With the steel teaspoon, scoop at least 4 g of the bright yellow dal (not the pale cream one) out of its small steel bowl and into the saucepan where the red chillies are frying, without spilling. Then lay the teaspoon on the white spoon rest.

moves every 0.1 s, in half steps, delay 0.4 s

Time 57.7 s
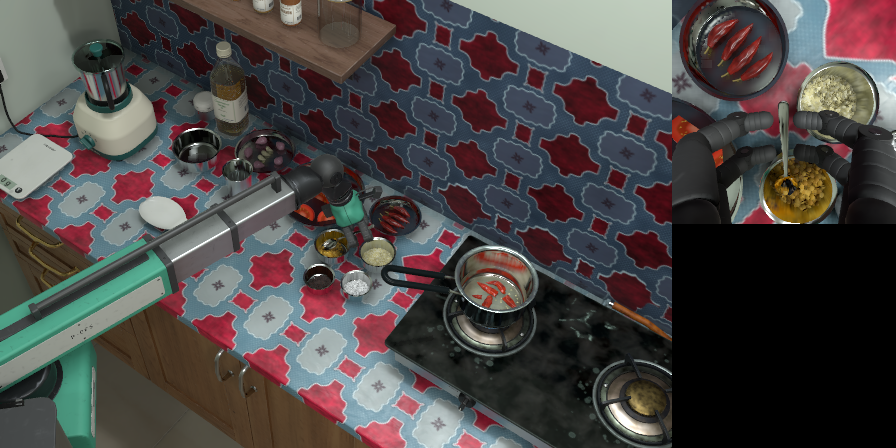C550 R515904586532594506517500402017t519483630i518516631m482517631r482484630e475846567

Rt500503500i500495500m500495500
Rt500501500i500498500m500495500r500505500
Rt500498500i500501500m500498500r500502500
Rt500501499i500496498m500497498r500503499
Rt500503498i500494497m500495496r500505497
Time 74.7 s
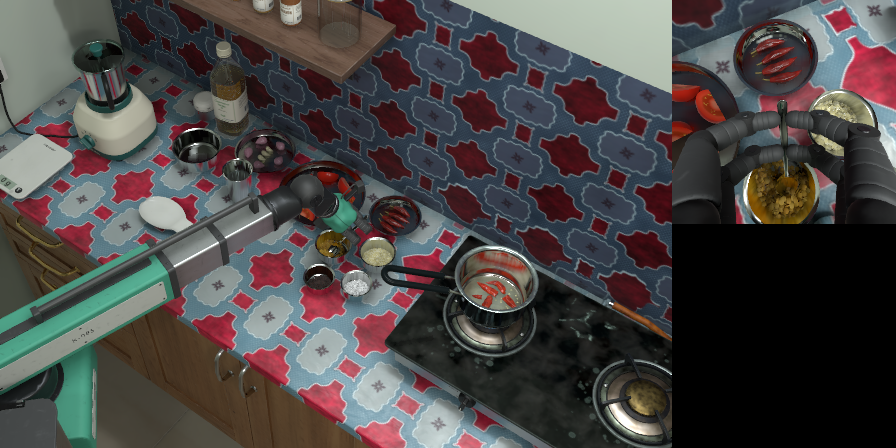C550 R513900587547584528551500414003t519490631i518509632m482509630r482492631e464848555

R510500506
R510500506
R502500502
R492500496
R488500494
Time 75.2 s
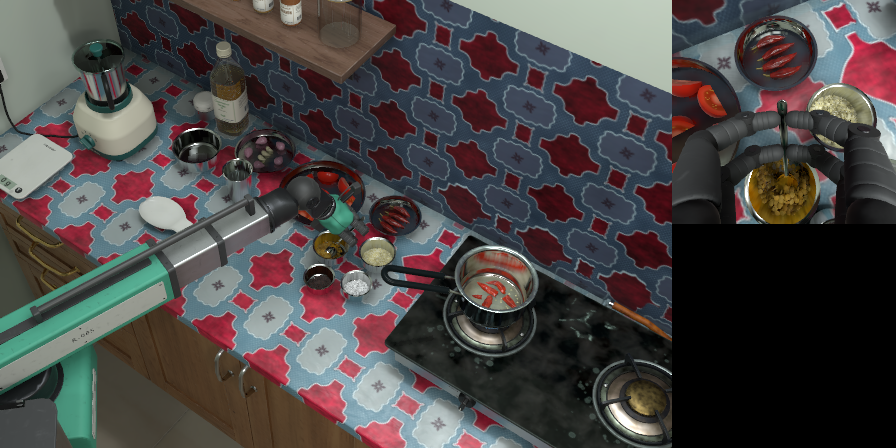C550 R512900586547584529551501414003t519490631i518509631m482509630r482492631e463848554

R490500494
R494500494
R496500496
hold
R500502502
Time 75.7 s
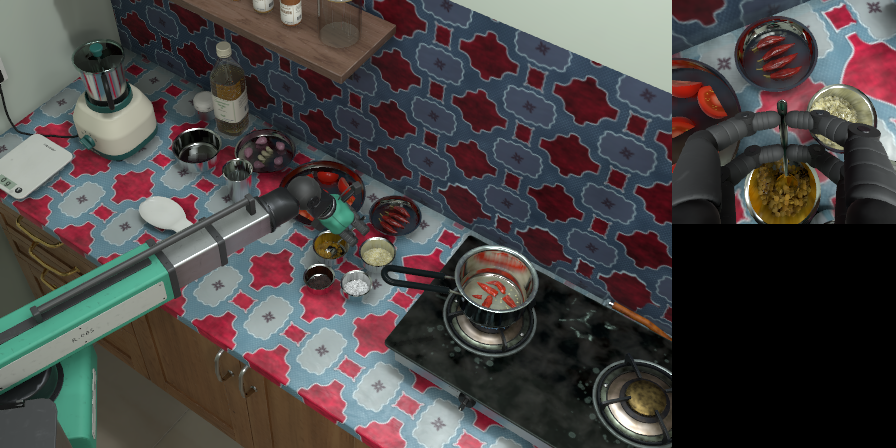C550 R511900586547584529551501414003t519490631i518509631m482509630r482492631e462848554

R504502504
R506502504
R504500502
R502500500500500500500
hold
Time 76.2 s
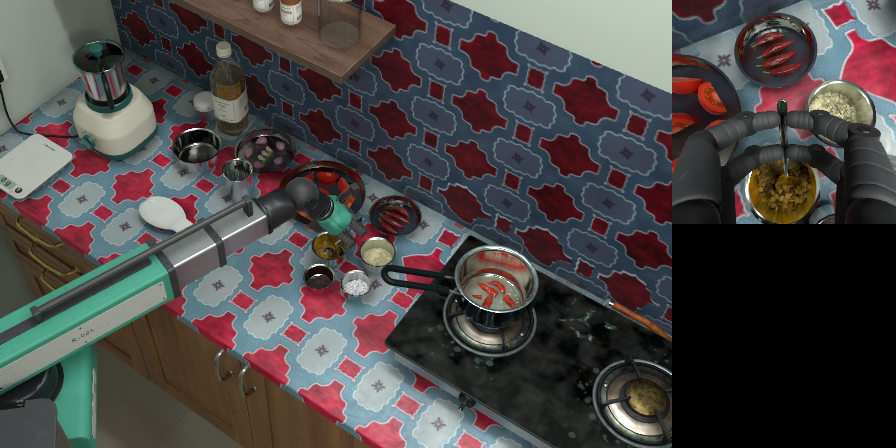C550 R510900585547584529551501414003t519490631i518509631m482509630r482492631e461848553

hold
Rt500504497i500493495r500504499
hold
hold
hold
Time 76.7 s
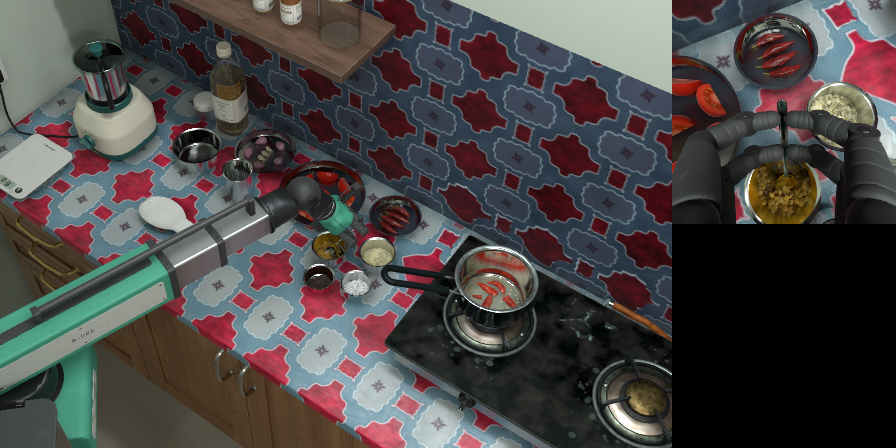C550 R511900586546584529551501414003t519490631i518509631m482509630r482492631e462848554

hold
hold
hold
hold
R500496500
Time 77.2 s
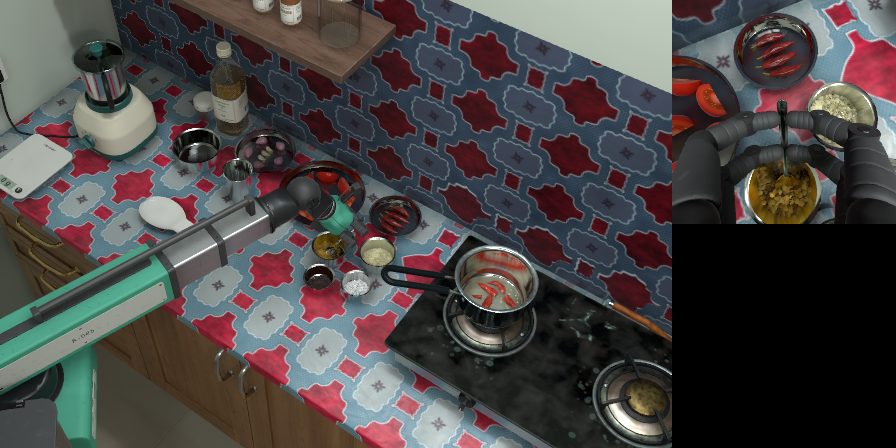C550 R511900586546584529551501414003t519490631i518509631m482509630r482492631e462848553

R500488500e500488500
R500476500e500478500
R500468500e500468500
R500460500m500498500e498462500
R500452500e498458498
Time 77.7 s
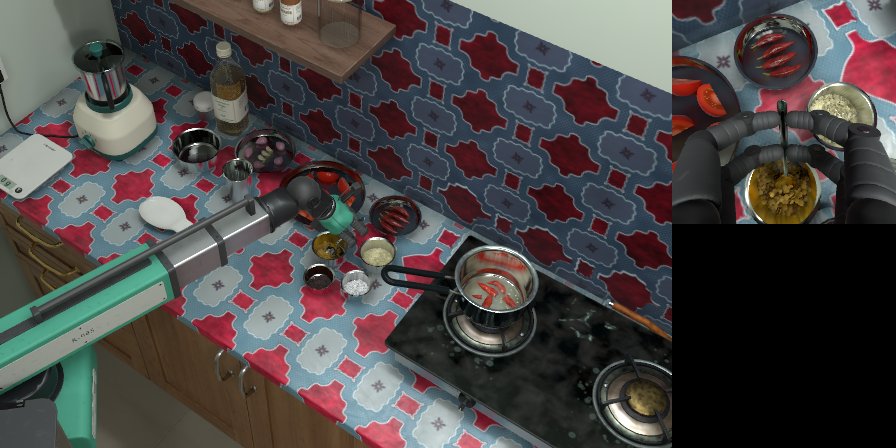C550 R511900586546584529551501414003t519490631i518509631m482509630r482491631e462848553

R500444500e494456496
R500446500e494458498
R500448500e498458500
R500450502e500458500
R500450500e500458500
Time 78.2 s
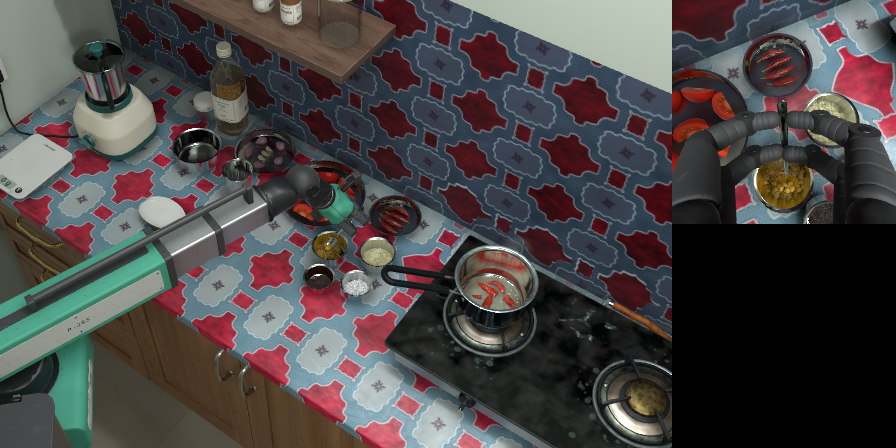C550 R511889586547583529551501414004t519490631i518509631m482505629r482492632e462839553

R500448500e498458498
R500448500e498458500
R500448500i500494496m500499499r500504496e500458500
R500450500e500458500
R500450500e500458500
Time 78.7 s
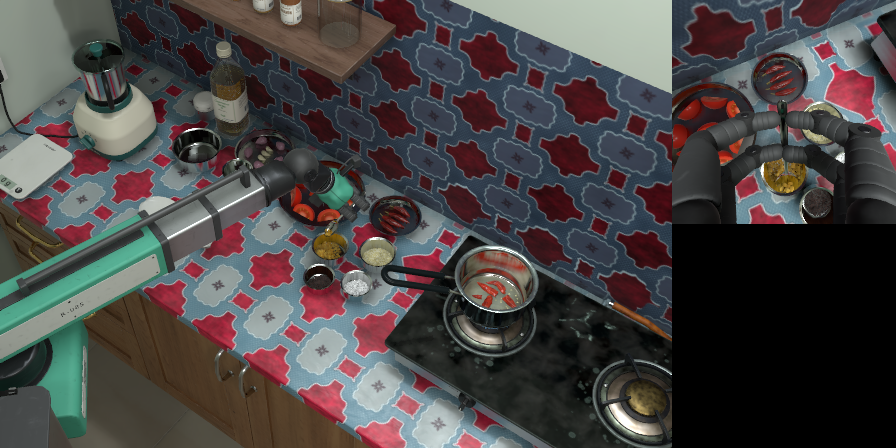C550 R511876586548583529551501414004t519490631i518509631m482505629r482492632e462827553

R500448500r500505497e500458500
R500450500e500458500
R500450500e500458500
R500448500e500458500
R500448500e500458500
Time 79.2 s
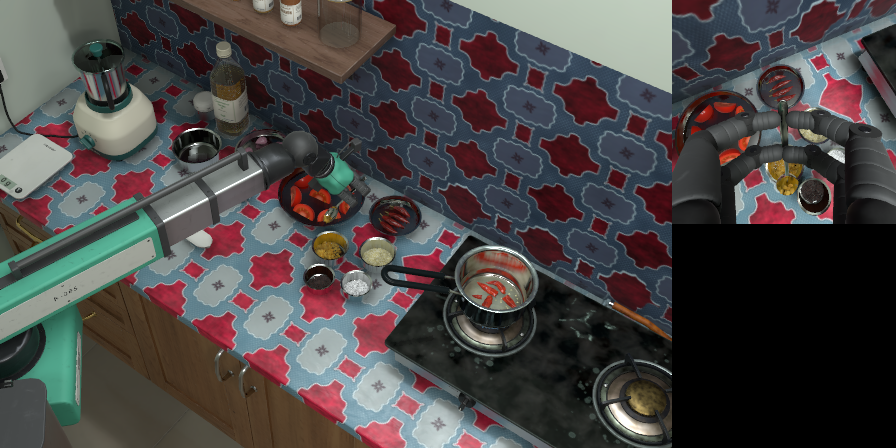C550 R511864586548583529551501414004t519490631i518510631m482505628r482492631e462814553

R500450500e500458500
R500452500e502458500
R500458500e504458502
R500466500e506462504
R500478500e504476502
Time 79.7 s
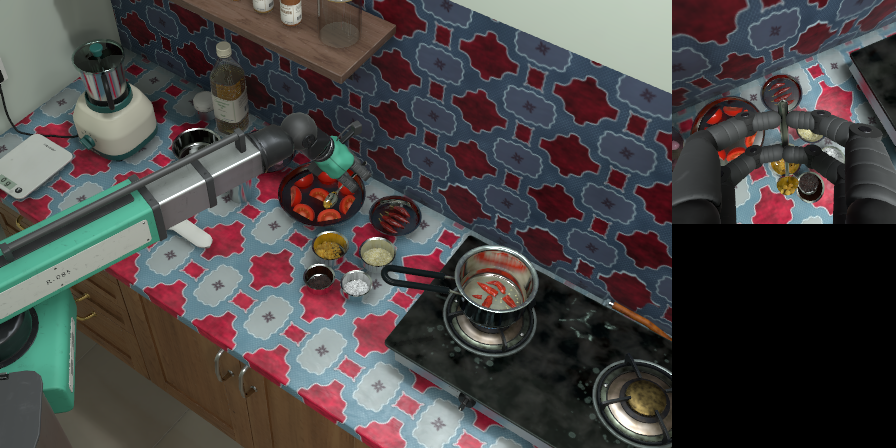C550 R511851586548583530551501414004t519490630i518510631m482505628r482492631e461802553

R500492500
hold
hold
hold
R502504498498500502500
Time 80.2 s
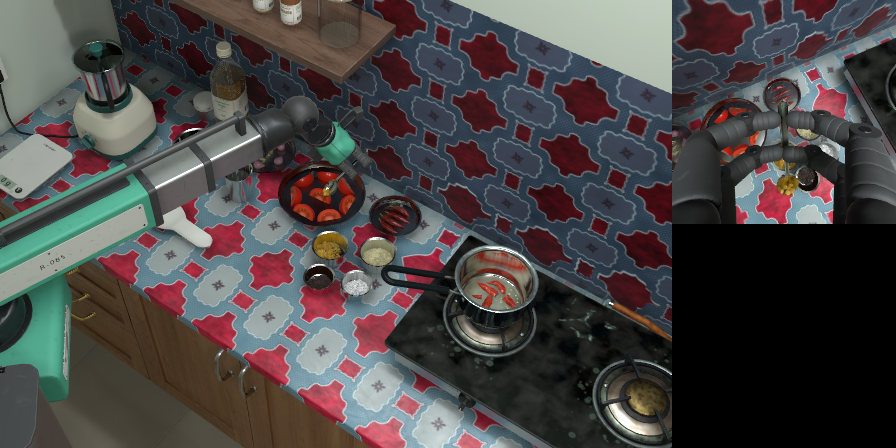C550 R511842586546584529551501414004t519490630i518510631m482505628r482492631e462791553

R506508498496500506500
R512512496494500510500
R518516494490502514500
R528518490488504518500
R540520488488504520500
R554518481488504520500
